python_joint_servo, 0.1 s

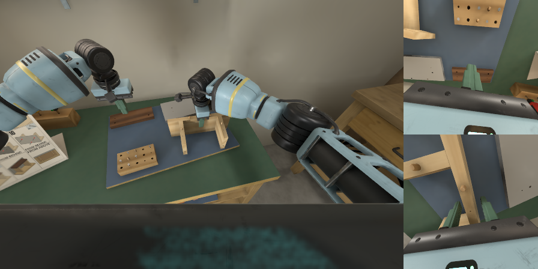R joints 84 1 -79 55 -115 82 -48, 580 7 110, 18 4 -98, 97 19 18, 45. L joints 88 43 -73 84 76 -96 -130, 543 297 198, 9 4 -99, -20 98 2, 0. Torso joints 512. Base. Head 0 50. Camera 97 0 583, 64 0 -77, 0 -100 0
right.servo_j([1.464, 0.013, -1.374, 0.953, -2.014, 1.433, -0.839])
right.gripper.move(0.045)
left.servo_j([1.534, 0.752, -1.268, 1.467, 1.325, -1.673, -2.275])
left.gripper.move(0.000)
torso.move(0.512)
base.move(0.000, 0.000, 0.000)
head.move(-0.001, 0.873)

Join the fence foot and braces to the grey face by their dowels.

right.gripper.move(0.005)
